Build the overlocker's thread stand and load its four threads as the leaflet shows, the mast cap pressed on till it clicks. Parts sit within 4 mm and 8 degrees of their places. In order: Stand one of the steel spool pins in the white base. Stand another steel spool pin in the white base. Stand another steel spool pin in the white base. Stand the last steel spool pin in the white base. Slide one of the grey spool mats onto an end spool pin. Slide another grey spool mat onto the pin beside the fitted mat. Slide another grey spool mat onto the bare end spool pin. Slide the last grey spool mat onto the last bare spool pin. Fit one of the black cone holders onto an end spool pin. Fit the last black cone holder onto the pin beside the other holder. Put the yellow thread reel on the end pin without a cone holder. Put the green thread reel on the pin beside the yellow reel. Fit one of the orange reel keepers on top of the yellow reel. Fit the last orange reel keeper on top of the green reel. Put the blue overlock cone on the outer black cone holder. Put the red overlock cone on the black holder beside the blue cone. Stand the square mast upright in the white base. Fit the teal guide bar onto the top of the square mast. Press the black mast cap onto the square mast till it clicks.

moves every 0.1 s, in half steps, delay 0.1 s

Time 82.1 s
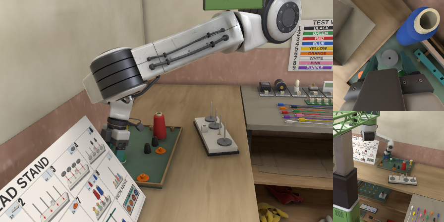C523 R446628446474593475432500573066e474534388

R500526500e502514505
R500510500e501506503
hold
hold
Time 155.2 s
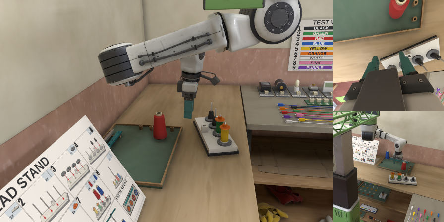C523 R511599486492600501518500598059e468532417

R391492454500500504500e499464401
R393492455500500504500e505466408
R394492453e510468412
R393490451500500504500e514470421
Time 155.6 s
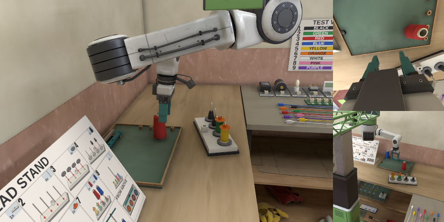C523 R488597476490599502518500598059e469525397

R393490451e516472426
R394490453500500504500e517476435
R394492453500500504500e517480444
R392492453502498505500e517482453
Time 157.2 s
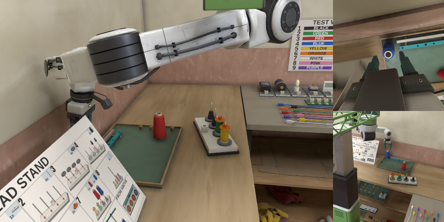C523 R426598448482598503518500598059e476521376

R500500500
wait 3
R500508500
R498520499
R498540499
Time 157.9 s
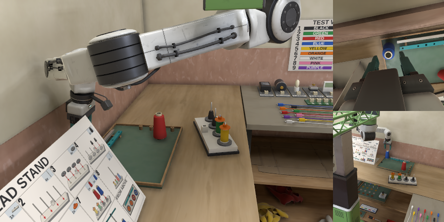C523 R426600448481598503518500598059e476523376

R498552499
R502554501e500524509
R500544500e500520509
R502532501
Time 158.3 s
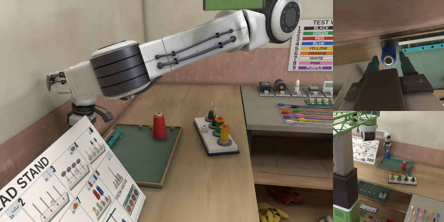C523 R426611448482598503518500598059e476528378

R500520500
hold
hold
hold
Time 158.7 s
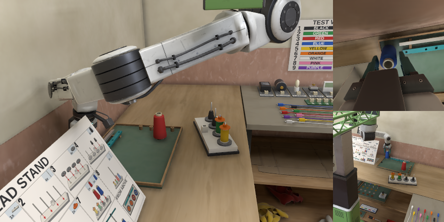C523 R425614448481598503518500598059e477530378

hold
R500500500500500500460
R500500500500500500460
R502500501500500500460
hold
R500498500500500500460
R500498500500500500460
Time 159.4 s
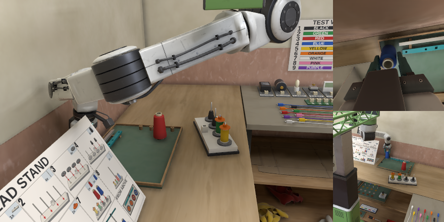C523 R426614448481598503518500598045e477530378

R500498500500500500490
R500498500500500500490
R500496500500500500490
R502486501
R505470503
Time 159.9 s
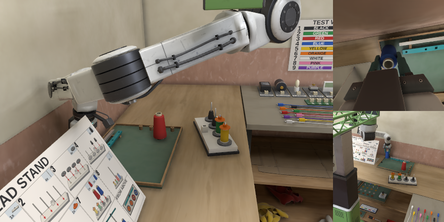C523 R426613448482598503518500598045e477530378

R522450514
R543436531e492458498
R564436547
R580446556
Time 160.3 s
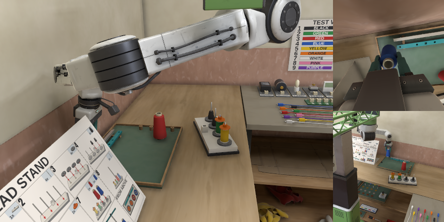C523 R432603452481598503518500598045e476525377

R588456562500500500500
R589462565e482480534
R593468567e479482545
R593472567e479488556
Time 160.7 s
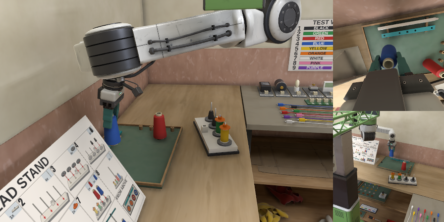C523 R452593467481598503518500598045e472518385

R593474567e479494561
R593474567e479494570
R593474567e480496577
R592472569e482496587
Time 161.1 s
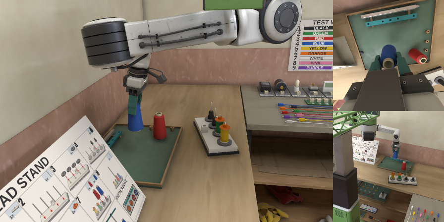C523 R469588479481598503518500598045e469517395

R592474569e486498593
R593474567e492498600
R594474568e496498604
R594474568e501494608
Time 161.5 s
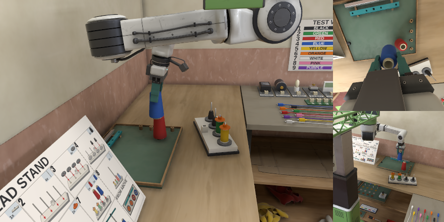C523 R488583493481598503518500598045e466517414

R593474567e511494615
R593474567e519496617
R593474567e525496613
R593474567e532492612
